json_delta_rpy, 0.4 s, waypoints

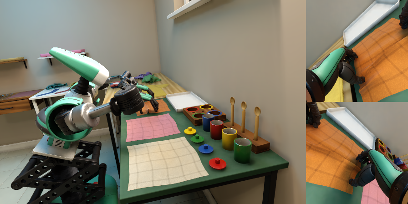R 516 18 797, 6 0 -100, 100 -4 6, 72, tips 14 4 124, 21 90 125, 4 90 125, -13 91 122, -27 89 109. L 537 217 797, 7 0 -100, -100 5 -7, 71, tips 14 -4 124, 21 -90 125, 4 -91 125, -13 -91 121, -28 -92 108. Base. Camera 376 -1005 1189, 16 94 -31, 97 -20 -11

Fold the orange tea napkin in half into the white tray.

{"right": {"position": {"x": -3.7, "y": 0.0, "z": -2.5}, "rotation": {"roll": -0.2, "pitch": -0.4, "yaw": 0.0}, "grip": 0.76, "thumb": {"thumb_x": 2.1, "thumb_y": -2.0, "thumb_z": 1.0}, "index": {"index_x": -0.1, "index_y": -0.1, "index_z": 0.0}, "middle": {"middle_x": 0.0, "middle_y": 0.2, "middle_z": 0.0}, "ring": {"ring_x": 0.0, "ring_y": 0.2, "ring_z": 0.0}, "little": {"little_x": -0.7, "little_y": 3.1, "little_z": -1.4}}, "left": {"position": {"x": -1.4, "y": 0.6, "z": -2.1}, "rotation": {"roll": -0.1, "pitch": -0.4, "yaw": -0.1}, "grip": 0.78, "thumb": {"thumb_x": 2.0, "thumb_y": 2.9, "thumb_z": 0.3}, "index": {"index_x": 0.0, "index_y": -0.2, "index_z": 0.0}, "middle": {"middle_x": 0.0, "middle_y": -0.2, "middle_z": 0.0}, "ring": {"ring_x": 0.0, "ring_y": -0.2, "ring_z": 0.0}, "little": {"little_x": 0.0, "little_y": -0.2, "little_z": 0.0}}, "base": {"forward": -0.1, "left": 0.0, "turn_left": 0.0}}
